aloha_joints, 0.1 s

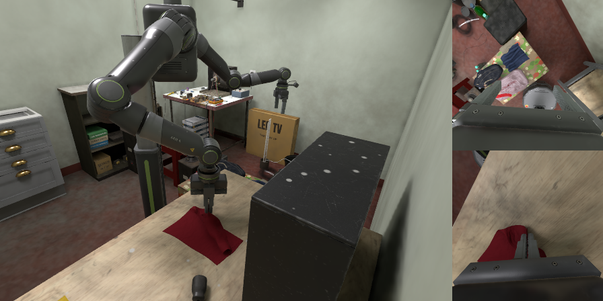R joints -39 53 105 49 -62 94, 164 -506 25, -1 0 -100, 100 -2 -1, 2. L joints 45 9 58 11 -102 6, 641 234 145, 0 0 -100, 0 -100 0, 110. Torso joints 924. Camera 132 -1117 534, 12 89 -44, 99 -12 3
[0.780, 0.159, 1.015, 0.187, -1.777, 0.104, 1.00, -0.675, 0.926, 1.827, 0.860, -1.086, 1.642, 0.02, 0.924]

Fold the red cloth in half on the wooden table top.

[0.779, 0.160, 1.018, 0.189, -1.778, 0.104, 1.00, -0.766, 1.030, 1.893, 0.911, -1.007, 1.548, 0.01, 0.924]
